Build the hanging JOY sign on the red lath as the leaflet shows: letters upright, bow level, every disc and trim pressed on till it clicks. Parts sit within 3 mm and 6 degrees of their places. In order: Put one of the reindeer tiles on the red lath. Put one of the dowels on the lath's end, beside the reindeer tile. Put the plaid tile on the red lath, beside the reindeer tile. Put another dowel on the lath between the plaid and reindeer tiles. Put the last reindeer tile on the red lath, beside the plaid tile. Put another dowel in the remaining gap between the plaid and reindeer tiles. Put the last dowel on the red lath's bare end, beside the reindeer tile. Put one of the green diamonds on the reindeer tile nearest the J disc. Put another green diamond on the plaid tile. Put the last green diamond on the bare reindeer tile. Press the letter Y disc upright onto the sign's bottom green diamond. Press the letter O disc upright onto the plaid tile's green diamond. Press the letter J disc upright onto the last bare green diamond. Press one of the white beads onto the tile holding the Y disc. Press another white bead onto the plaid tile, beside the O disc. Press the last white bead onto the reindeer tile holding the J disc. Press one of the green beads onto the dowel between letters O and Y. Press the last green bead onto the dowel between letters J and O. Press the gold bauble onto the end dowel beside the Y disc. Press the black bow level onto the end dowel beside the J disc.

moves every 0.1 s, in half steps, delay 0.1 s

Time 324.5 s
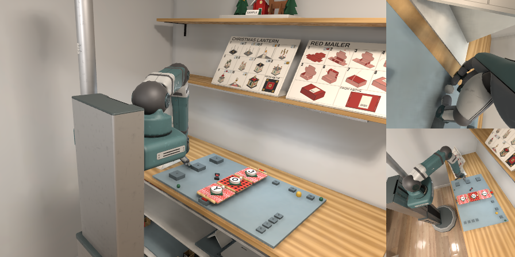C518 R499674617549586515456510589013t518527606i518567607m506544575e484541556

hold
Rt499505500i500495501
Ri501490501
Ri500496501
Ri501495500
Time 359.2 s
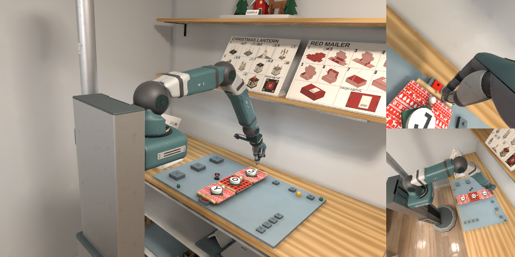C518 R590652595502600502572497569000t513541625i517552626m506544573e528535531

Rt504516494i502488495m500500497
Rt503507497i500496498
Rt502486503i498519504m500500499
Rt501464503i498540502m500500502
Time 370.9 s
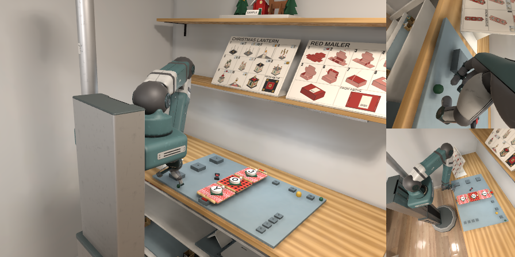C518 R491670556543590508469506595015t517526606i517568608m507544574e488537554

R498524499
hold
R500506500
R500500500500500500500
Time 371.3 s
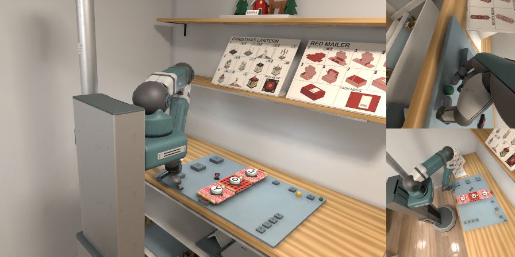C518 R491674556543590508469506595015t517526606i517568608m507544574e488540555

hold
hold
hold
hold
R501500498
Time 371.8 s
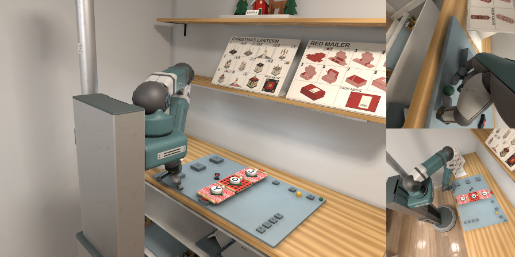C518 R491674556543590508469506595015t517526606i517568608m507544574e488540555

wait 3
Rt501505500i501490500
R498500499
Ri501495500
Ri500497500
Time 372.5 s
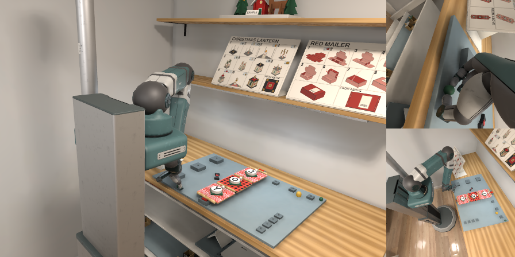C518 R491674556543590508469506595007t518530606i518560608m507544574e488541555

Rt499498499i500498499
Rt500499499i501496498m500500498
Rt500501499i501496498m500500497
Rm500500497
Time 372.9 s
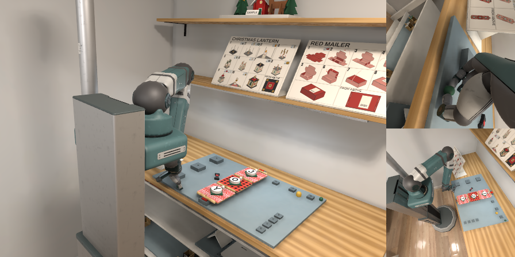C518 R491674556543590508469506595007t517529606i519558607m507544573e488541555

Rt500504499i500496499m500500497
Rm500500497
Rt500503499m500500497
Ri501495498m500500497
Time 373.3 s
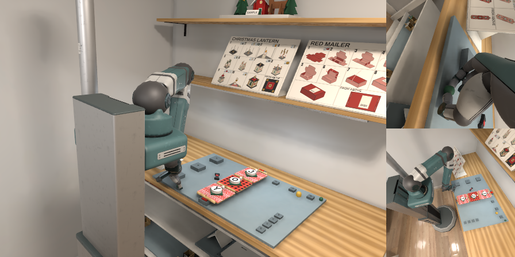C518 R491674556543590508469506595005t518532606i518558608m507544569e488540555

Rm500500497
hold
Rm500500497
hold
R500498500
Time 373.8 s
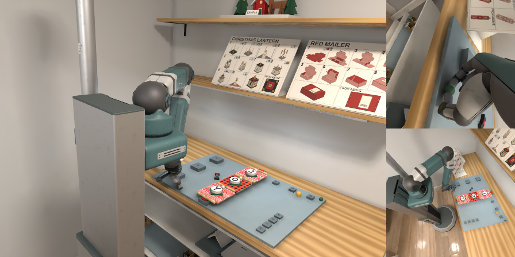C518 R491674556543590508469506595004t518532606i518558608m507544565e488540555

R500492500m500501498
R500484500
R500474500
R508464499500502500500
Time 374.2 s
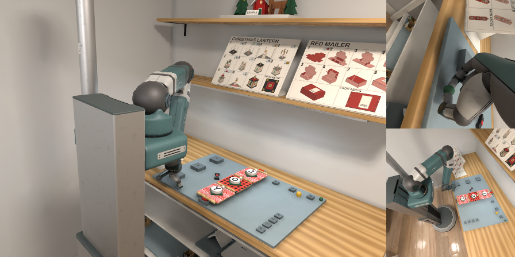C518 R491671556543590508469506595005t518532606i518559608m507545563e488537555

R541450497500512500500
R578442493500524500500
R606452491500532500500
R620468489500536500500
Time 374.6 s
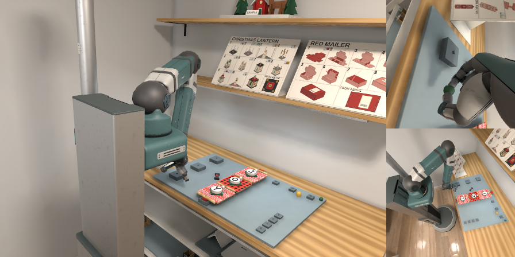C518 R504661555544590502483506598005t518532606i518559608m507545563e499525548

R626482488500536500500
R628488487500534500500
R630496486498532499500
R628502484498530499500
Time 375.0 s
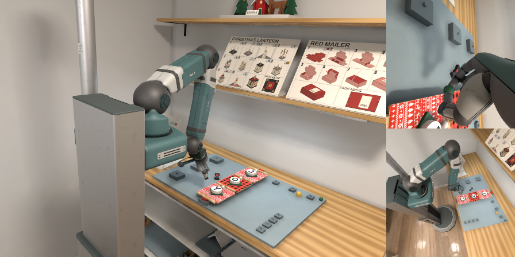C518 R529658552543590491508506600005t518532606i518559608m507545563e515520537

R608516485501524498500
R581526488501518498500
R546522493
hold
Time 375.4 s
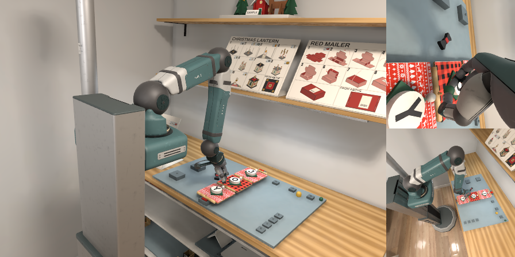C518 R546662550541590486521506598005t518532606i518559608m507545563e524523531

hold
R500498497500500500500
R501500498
R501502498
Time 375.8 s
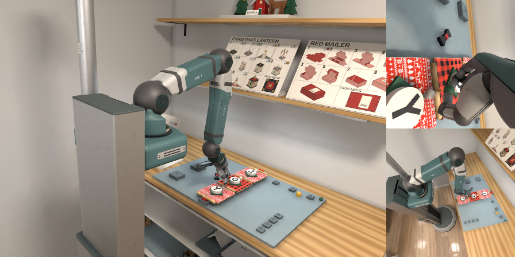C518 R547662550542590485521506598005t518532606i518559608m507545563e524523531

R500504497
R500508497
R500512500
R500514500
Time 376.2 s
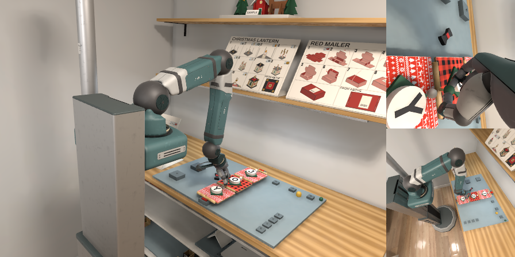C518 R547664549542590485521506598005t518532606i518559608m507545563e525525531

R500512500
R500508500
hold
hold
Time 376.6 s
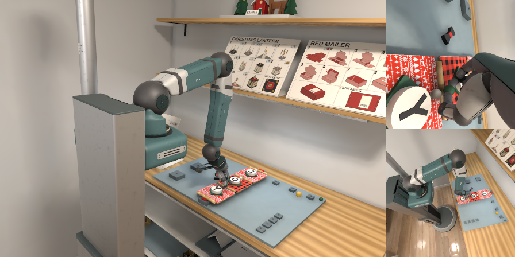C518 R547665550542590485521506598005t518532606i518559608m507545563e525527531

hold
Rt501507496i502490494m500500502
Rt502514493i504484490
Rt502518489i504480486m500500501
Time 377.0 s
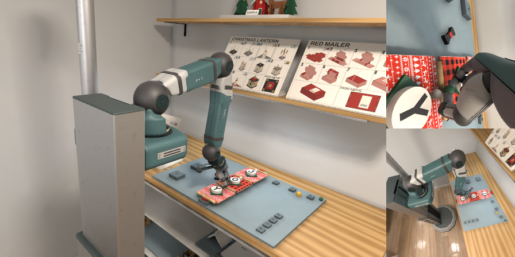C518 R547665550542590485521506598004t518533606i518558608m507545564e525527531

Rt502518490m500500499
R500502500t502519489i505478486
R500508500
R500512500
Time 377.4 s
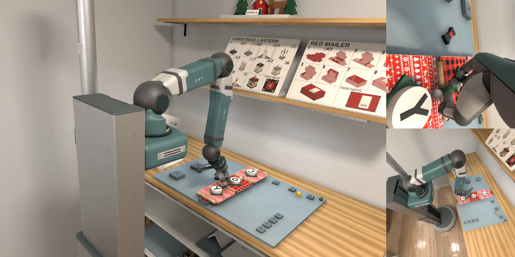C518 R547666550542590485521506598004t518533606i518558608m507545563e525527531

R501518498
R501520498
hold
hold
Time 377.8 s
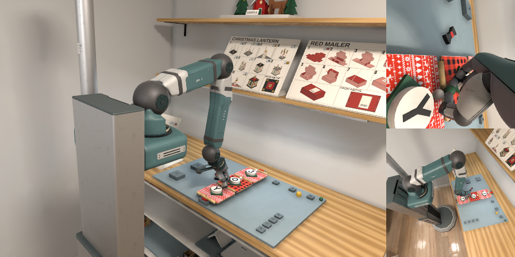C518 R547666550542590486521505598004t517533606i518558608m507545563e525528532

hold
R501508498
R501502498
R501496498
R501492498
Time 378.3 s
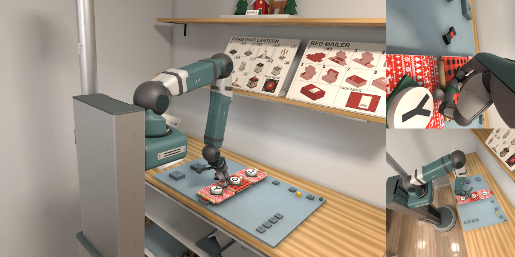C518 R547666550541590485521506598003t518533606i518558609m507545563e525527531

R501492498
hold
R501496498
hold
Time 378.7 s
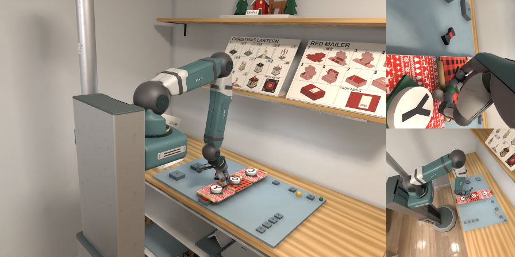C518 R547665550542590485521506598003t518533607i518558609m507545563e525526531

hold
hold
R501502498t502515492i504483489
R501506498t500505497i501494497
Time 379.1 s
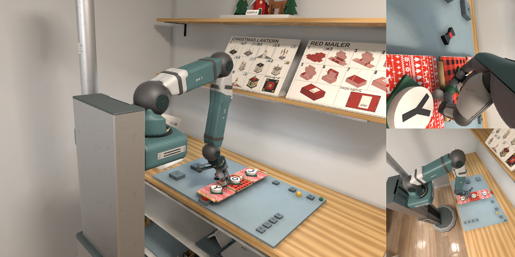C518 R547665550542590485521506598003t518533607i518558609m507545563e525526531

Rt500499500i500501500
Rt500496501i500503500
Rt500494501i500504500
hold
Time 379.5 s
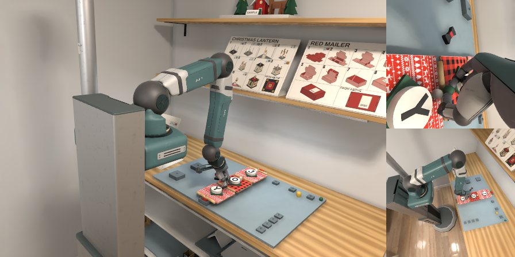C518 R547666550542590485521506598009t518529608i518561609m507545563e525527531

R500500500t499499499i499504499m500500502
Rt499503499m500499505
R500496500i500501499m500500506
R500478500m499500506
